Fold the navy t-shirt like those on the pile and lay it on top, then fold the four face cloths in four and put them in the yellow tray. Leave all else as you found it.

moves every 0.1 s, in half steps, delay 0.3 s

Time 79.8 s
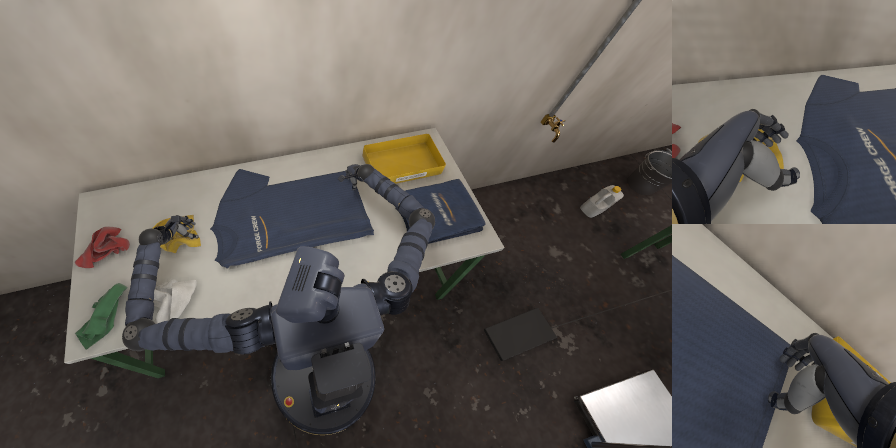C560 R531827498500600500472500596050t515514625i521579625m504579625r487580622l472581609e589769413 L371809421551585515544489411049t514486624i521421625m504421626r487420622l472418609e364772312

L535498560496512522500e515488572
L533490555497510525500e516480566
L528484551497510525500e517476562
L523480547497508525500e518474554
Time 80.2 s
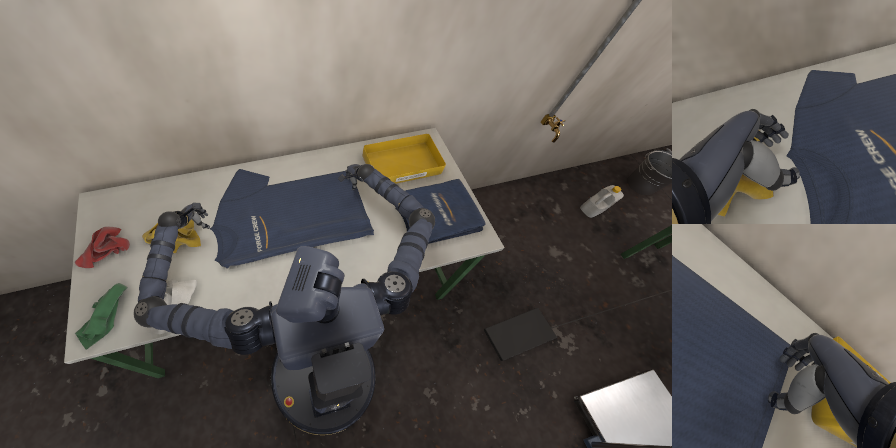C560 R531827498500600500472500596050t515514625i521579625m504579625r487580622l472581609e589769413 L379813436540592506538489408049t514486624i521421625m504421626r487420622l472418609e367773330

L519478541499508525500e518472549
L516474538500506523500e517472541
L511476532501504520500e516474538
L509478527500504517500e513478527
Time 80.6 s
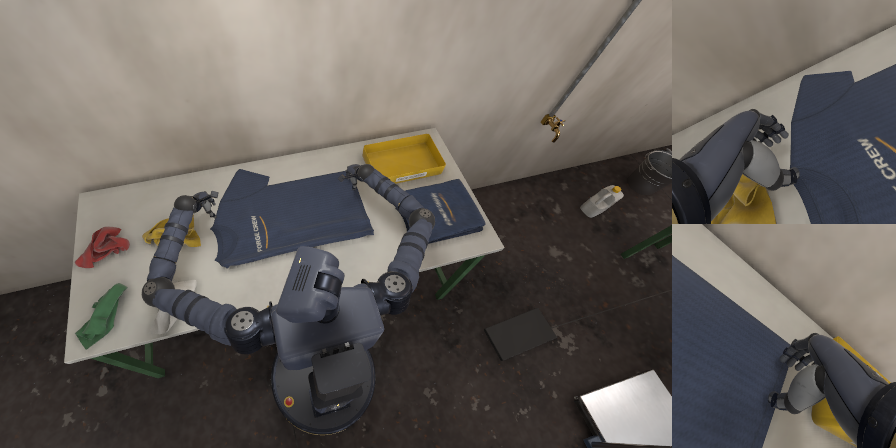C560 R531827498500600500472500596050t515514625i521579625m504579625r487580622l472581609e589769413 L385810447523597501532493406049t514486624i521421625m504421626r487420622l472418609e371768344

L507478520501504515500e512476526
L505482515501502513500
L502486511501502509500
L500492506
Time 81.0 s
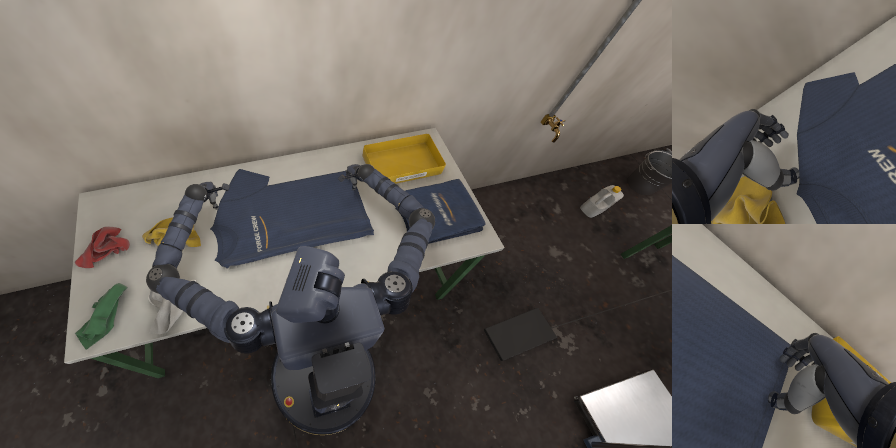C560 R531828498500600500472500596050t515514625i521579625m504579625r487580622l472581609e589769413 L387805454507600500529498404049t514486624i521421625m504421626r487420622l472418609e374762352

hold
hold
R500502500 L501512498
R500506500 L501526498
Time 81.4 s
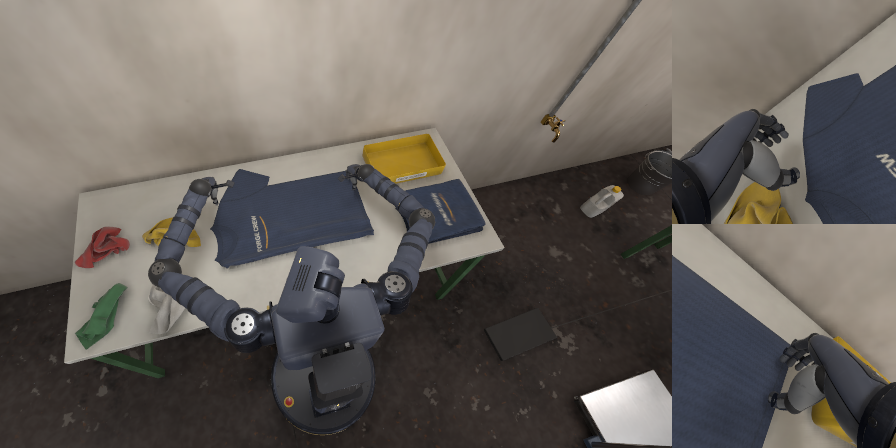C560 R531827498500600500472500596050t515514625i521579625m504579625r487580622l472581609e589769413 L387802457500600500528500404049t514486624i521421625m504421626r487420622l472418609e376760355

R500510500 L500540500
R499512497 L499550502
R499514497 L500562500e502518501
R501514498 L503566499
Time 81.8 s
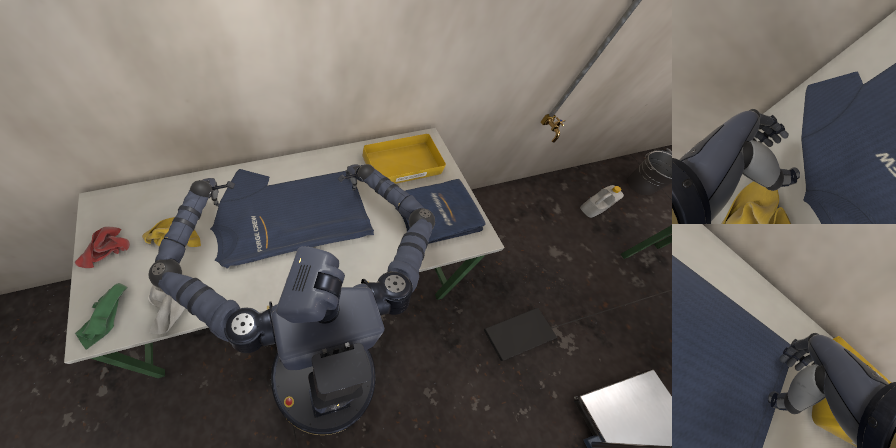C560 R531828498500600500472500596050t515514625i521579625m504579625r487580622l472581609e589770413 L387805457500600500528500404049t514486624i521421625m504421626r487420622l472418609e376761355

R500516500 L501568498
R500516500 L500568500501500503500
R500514500 L500562500
R501512498 L500554500
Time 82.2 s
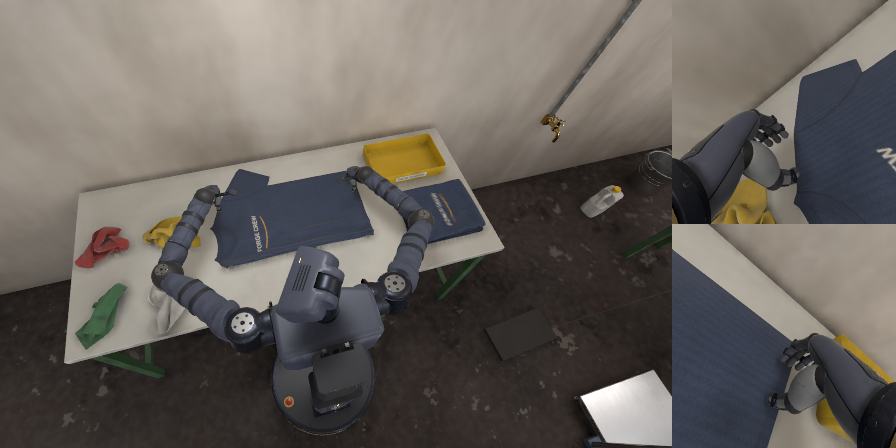C560 R531831498500600500472500596050t515514625i521579625m504579625r487580622l472581609e589771413 L387817457501600500528500404049t514486624i521421625m504421626r487420622l472418609e376765355

R501510498 L500542500
R501506498 L501530498
R500502500 L501516498
hold
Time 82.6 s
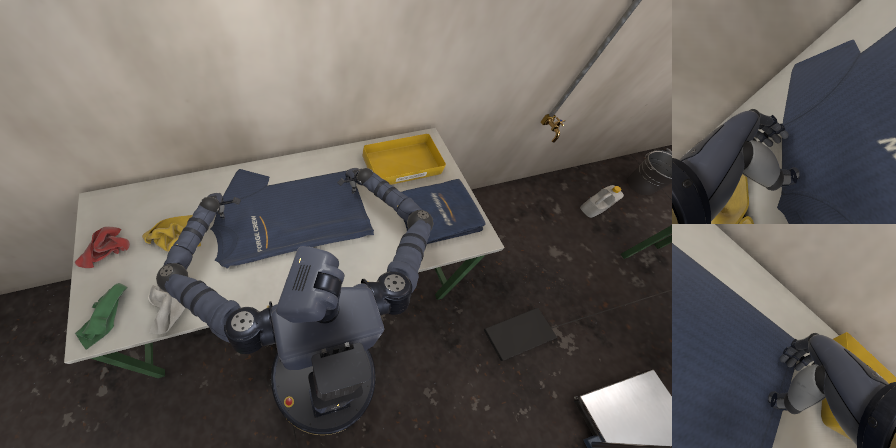C560 R531834498500600500472500596050t515514625i521579625m504579625r487580622l472581609e588773413 L387831457499600500528500404049t514486624i521421625m504421626r487420622l472418609e378772355

hold
hold
R500502500 L500500500
R500504500 L500504500
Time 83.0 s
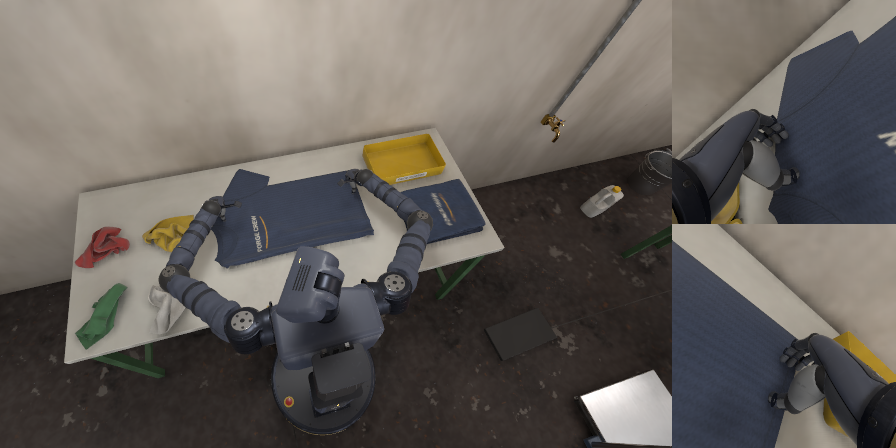C560 R531835498500600500472500596050t515514625i521579625m504579625r487580622l472581609e588773413 L387835457499600500528500404049t514486624i521421625m504421626r487420622l472418609e378774355

R500506500 L500508500
R500506500 L500508500
R500506500 L500508500
R500506500 L500510500t501500500
R500506500
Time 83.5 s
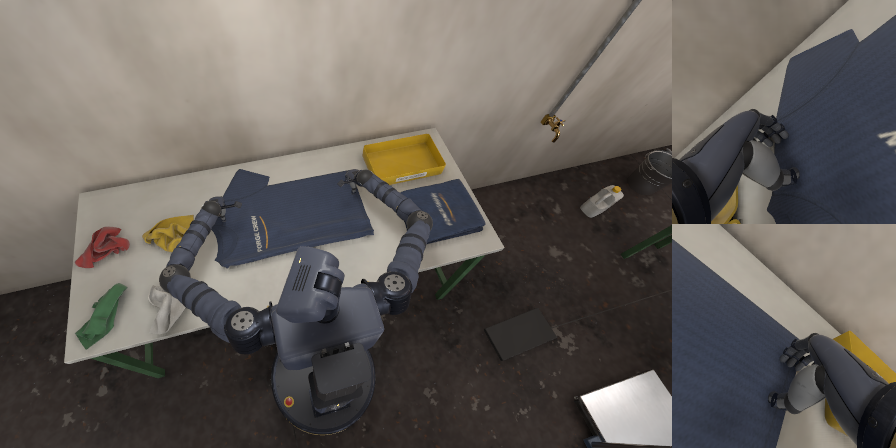C560 R531836498500600500472500596050t515514625i521579625m504579625r487580622l472581609e588773413 L387836457499600500528501404050t514486624i521421625m504421626r487420622l472418609e379774355

R500508500 Li500499500
L501510498m501499500
R500508500t501500499 L501512498i499499500
R500510500t501504499i500498500m500499500r500494500l500495500 Lt501496500i500502500m500501500r500506500l500506500
Rt501513498i500493499m500497499 L500510500t501487498i500507499m500504499
Rt502522497i499489499m500494499 Lt502479497i500511499m500507499
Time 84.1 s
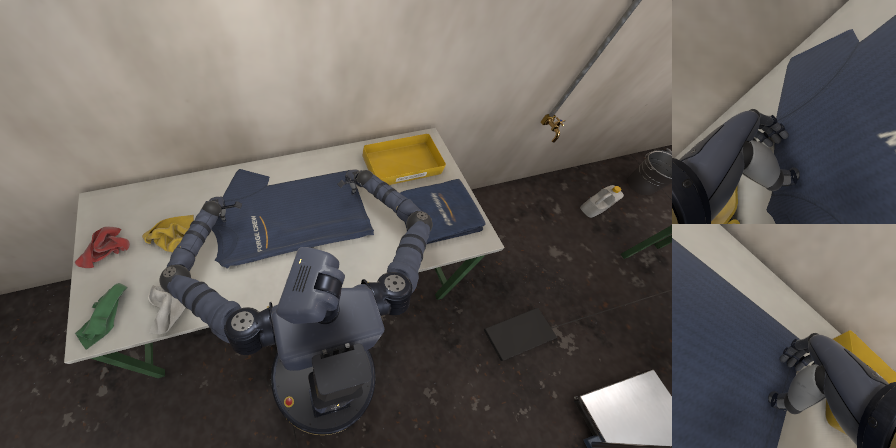C560 R531836498500600500472500596050t514515625i521579625m504579625r487580622l472581609e588774413 L387836457499600501528501404050t514486624i521421625m504421625r487420622l472418609e379774355

Rt502522496i499488498m500493499r500497500l501498500 Lt502478496i500512499m500507499r500503500l500503500
R500510500t502521494i499487498m500492499r500496500l501496500 Lt502480495i499512498m500508499r500505500l500505500
Rt500510498i500491499m500494500r500494500l500494500 Lt500491498m500507500r500507500l500507500
Rt499499501i500496500r500494500l500493500 Lt499500501i500504500r500507500l500507500
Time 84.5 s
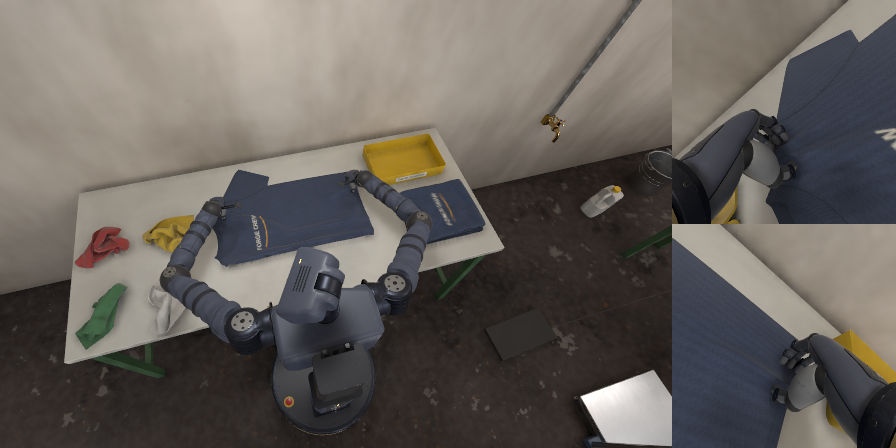C560 R531837498500600500472500596030t516529622i521573625m504575624r487574622l472576609e588774413 L387837457499600501528501404030t516472622i521428625m504426624r487426622l472424609e379774355

R503508499t499493503i500500501m500498501r500494500l500494500 L499508497t499506503i500500501r500506500l500506500
Rt499492503r500495500l500494500 L499510497t499507503m500501501r500505500l500505500
R503510499t499493503i500502501r500496500 Lt499506502i500499501m500501501r500504500l500504500
Rt499494502m500500501r500499500l500499500 Lt499505502i500499501r500502500l500501500
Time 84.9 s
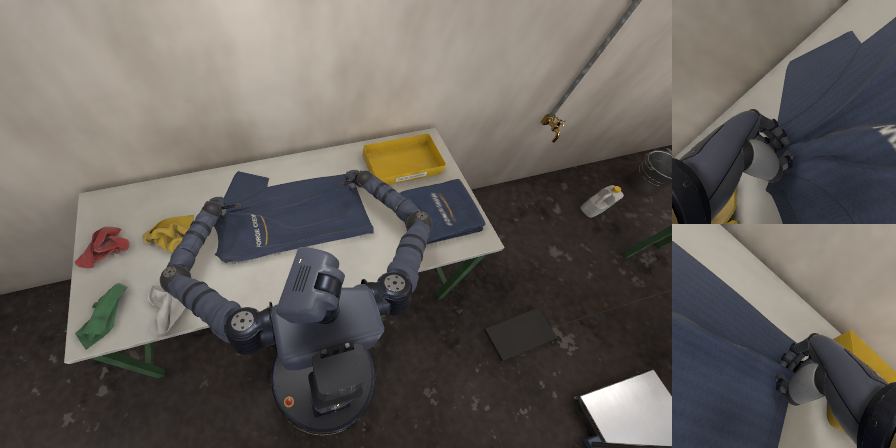C560 R531837498500600501472499596010t516540620i520564623m504568624r487568622l472570609e588774413 L387837457499600501528501404011t516461621i520437623m504434624r487434622l472432610e379774355

Rt499491502i501504501m500502501r500503500l500503500 Lt499508502i500496501m500498501r500497500l500497500
Rt499488502i501506501m500504501r500507500l500507500 Lt499511502i501493501m500495501r500492500l500492500
Rt499488502i500506501r500507500l500507500 L500512500t499511501i501492501r500491500l501491500
Rt499488502i500506501m500504501 Lt500511501i501493501m500495501
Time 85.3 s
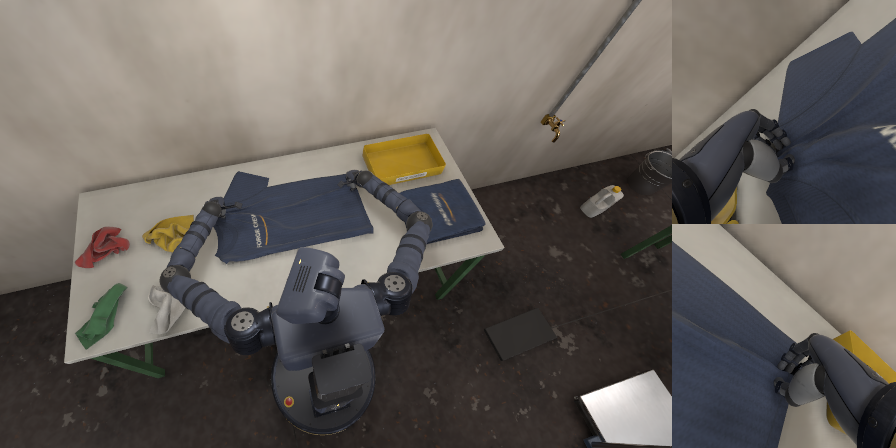C560 R531837498500600501472499596015t516536622i520564624m504567624r487564622l472566609e588774413 L387837457499600501528501404015t516466623i520437624m504435625r487438622l472436610e379774355

Rt499489502i500506501m500504501 L500512500t500509501i500495501m500496501
Rt499489502 Lt500508501i500496501m500496500
Ri500504501m500503501
R500512500t500502500i500499500m499500500r500495500l500495500 L498512499t501497500i500501500m500501500r500506500l500507500
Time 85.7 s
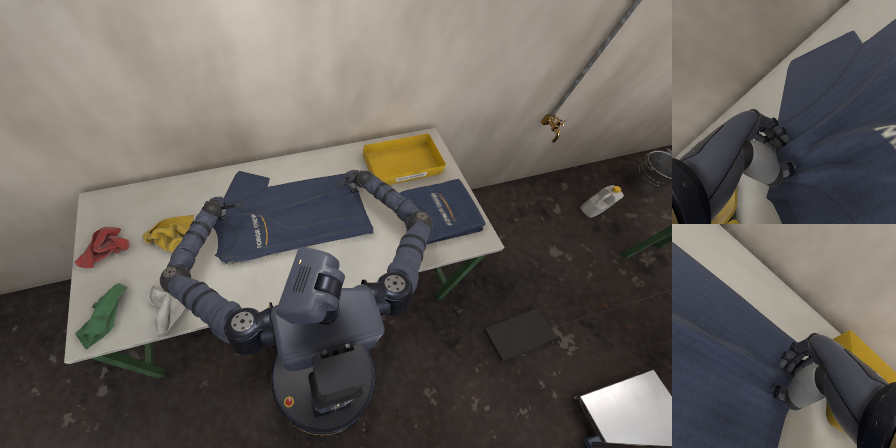C560 R531837498500600501472499596027t515527623i521569625m504570625r487571622l472573609e588774413 L387836457499600501528501404029t515475624i521430625m504430625r487429622l473426610e379774355

Rt501513497i500493498m500497499 Lt501487498i500506499m500505500
Rt502522494i500488497m500494498 Lt502476494i499512497m500508498
R502510501t503524493i500488497m500494498 Lt503472491i499514496m500508498
Rt503524491i500487497m500493499r500498500l500499500 Lt503477491i499513496m500508498r500503500l500502500
